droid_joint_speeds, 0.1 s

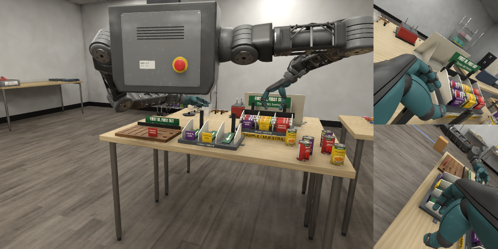R joints 50 98 -63 113 -53 64 102, 372 -398 237, 0 0 -100, 14 99 0, 49, tips 15 15 124, 21 79 126, 4 79 125, -13 79 122. L joints 40 17 -44 68 98 -35 13, 641 -43 191, -17 -92 -34, -98 18 0, 34, tips 14 -23 124, 24 -71 126, 6 -72 125, -10 -40 66. Torso joints 398. Base. Camera -834 -244 431, 95 20 -24, 21 -98 0

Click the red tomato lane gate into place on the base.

[0.00, 0.01, 0.00, 0.01, 0.00, 0.00, 0.00, 0.49, 0.000, 0.000, 0.000, 0.000, 0.000, 0.000, 0.000, 0.000, 0.000, 0.000, 0.000, 0.000, -0.11, -0.05, 0.18, -0.18, 0.19, -0.11, -0.38, 0.65, 0.000, 0.000, 0.000, 0.000, 0.000, 0.000, 0.000, 0.000, 0.000, 0.000, 0.000, 0.000, 0.000, 0.000, 0.000, 0.00]
